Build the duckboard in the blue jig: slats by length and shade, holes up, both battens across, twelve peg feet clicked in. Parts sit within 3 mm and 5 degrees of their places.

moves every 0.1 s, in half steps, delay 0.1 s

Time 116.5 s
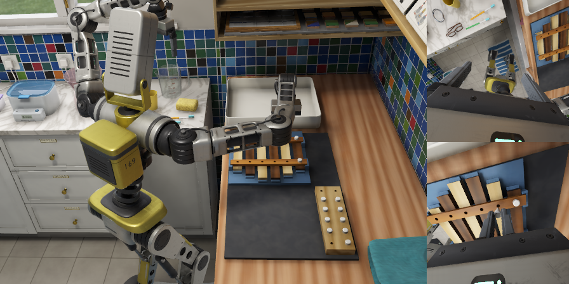C538 R555766600500600500600500495015e539714529 L442685619500600500579500439110e374653624

R501506499
R501514499500502500500
R500520500
R500522500
R500520500
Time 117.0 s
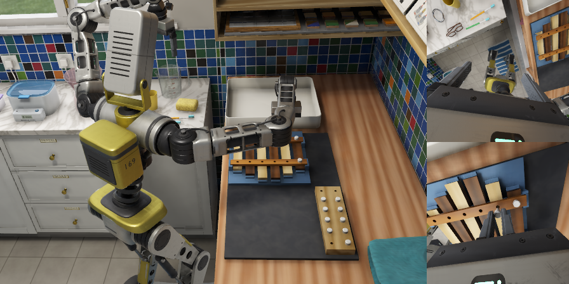C538 R556768599500600500600500494015e540715529 L442685619500600500579500439110e374653624

R500518500
R500518500
R500520500
R500528497
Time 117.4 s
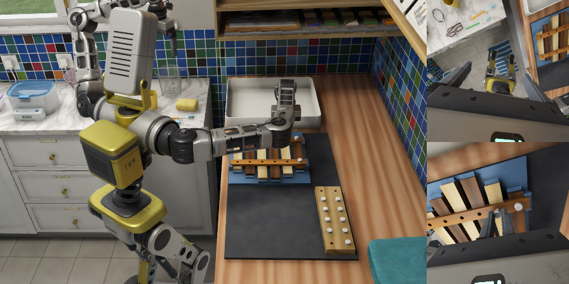C538 R555772600500600500600500494015e539716529 L442685619500600500579500439110e374653624

R500534497
R500538497
R501542499
R500546497
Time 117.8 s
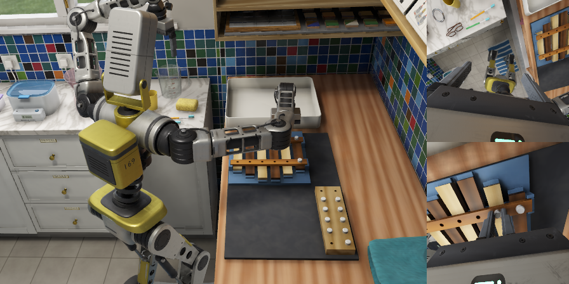C538 R555775600500600501600500494015e539718529 L442685619500600500579500439110e374653624

hold
R500526497
R500508497
R500504497
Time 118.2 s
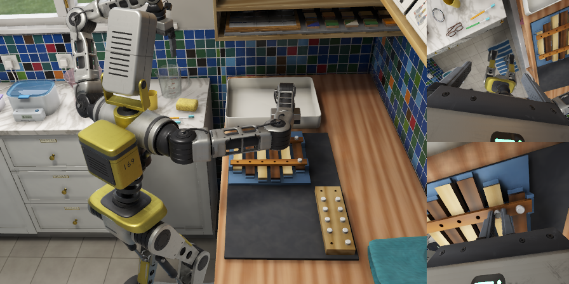C538 R556775600501600501600499494015e539718529 L442685619500600500579500439110e374653624

R500502497
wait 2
R500502497499500501510
R500502497499500501507
hold
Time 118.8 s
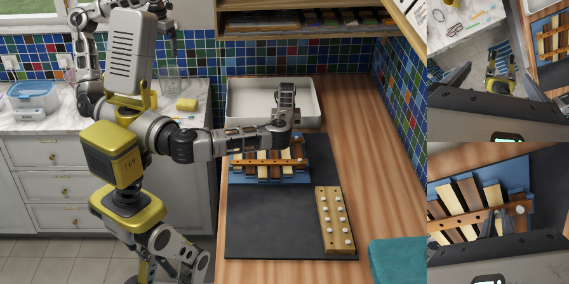C538 R556775600500600501600500494015e540718529 L442685619500600500579500439110e374653624

hold
hold
R500500500500500500500
R500496500
